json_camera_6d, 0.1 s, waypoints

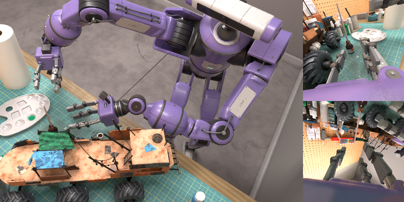R -383 -64 887, 15 77 -61, 99 -7 15, 50. L -296 70 944, -97 23 5, -15 -78 61, 50. Camera 875, 9 -62 -78
{"right": {"position": [-0.383, -0.064, 0.887], "rotation": [-0.075, 0.628, 0.774, 0.985, -0.073, 0.154], "gripper": 0.050}, "left": {"position": [-0.296, 0.070, 0.944], "rotation": [-0.177, -0.583, -0.793, -0.154, -0.779, 0.607], "gripper": 0.050}}

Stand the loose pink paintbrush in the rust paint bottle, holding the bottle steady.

{"done": true}
